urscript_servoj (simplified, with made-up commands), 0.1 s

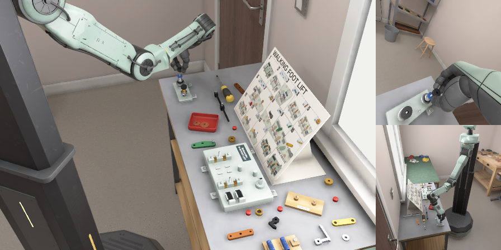R joints 20 35 60 38 -91 -83, 689 -82 108, 1 2 -100, 41 91 2, 17, tips 20 39 148, 31 76 150, 8 75 150, -13 52 68. Torso joints 735. Base. Camera -578 -664 965, 70 31 -65, 37 -93 -5
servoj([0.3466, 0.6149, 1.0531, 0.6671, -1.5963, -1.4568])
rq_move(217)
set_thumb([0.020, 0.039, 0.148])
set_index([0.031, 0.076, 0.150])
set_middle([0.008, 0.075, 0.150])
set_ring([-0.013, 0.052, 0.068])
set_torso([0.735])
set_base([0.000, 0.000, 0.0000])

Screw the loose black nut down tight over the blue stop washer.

servoj([0.3426, 0.6110, 1.0485, 0.6676, -1.5876, -1.4533])
rq_move(250)
set_thumb([0.020, 0.045, 0.146])
set_index([0.030, 0.073, 0.149])
set_middle([0.008, 0.072, 0.149])
set_base([0.000, 0.000, -0.0003])
